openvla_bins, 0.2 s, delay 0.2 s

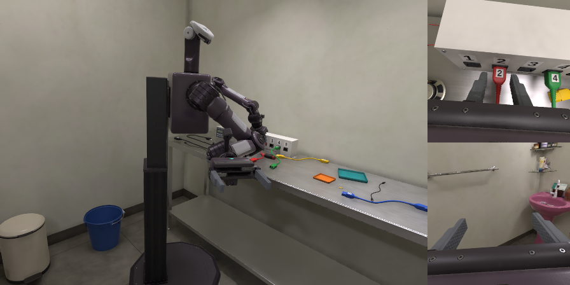R 74 103 596, 26 33 -91, -96 0 -28, 110. L 346 -21 1753, 39 67 63, 71 21 -67, 38. Base. Camera 506, 6 -96 -26

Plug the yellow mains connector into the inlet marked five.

128 128 128 128 128 128 255 100 105 126 128 151 133 120 128 128 128
